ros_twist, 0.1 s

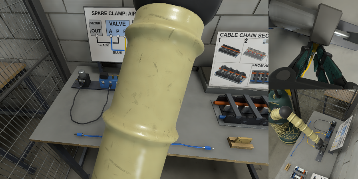R 745 -454 61, -1 0 -100, -16 -99 0, 14. Camera 161 -316 651, 71 -2 -70, -5 -100 -3

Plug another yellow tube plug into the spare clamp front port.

twist: {linear: {x: 0.019, y: 0.000, z: -0.005}, angular: {x: 0.00, y: 0.00, z: 0.00}}
gripper: {position: 0.000}
